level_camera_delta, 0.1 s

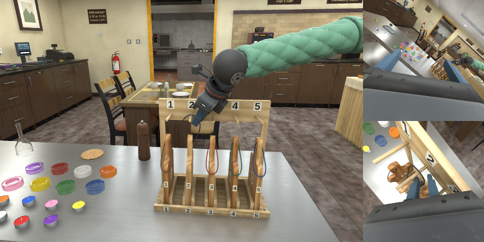R 51 240 683, -33 82 46, 54 -23 81, 20. L -333 107 29, -21 7 97, 89 -39 22, 110. Camera 509, 0 34 94, 100 1 0

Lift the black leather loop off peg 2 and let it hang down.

R500500501501500500480 L500500500500500500500
